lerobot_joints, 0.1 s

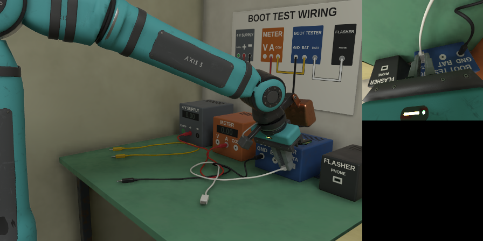R joints -1 -3 116 10 39 -21, 705 40 50, 47 12 -87, -27 96 -1, 11. Camera 153 -617 344, 36 91 -22, 93 -37 0
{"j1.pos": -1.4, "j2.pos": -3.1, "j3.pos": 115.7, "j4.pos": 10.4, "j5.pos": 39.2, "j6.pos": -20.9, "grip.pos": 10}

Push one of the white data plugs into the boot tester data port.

{"j1.pos": -1.5, "j2.pos": -2.4, "j3.pos": 115.0, "j4.pos": 10.3, "j5.pos": 39.2, "j6.pos": -20.7, "grip.pos": 0}
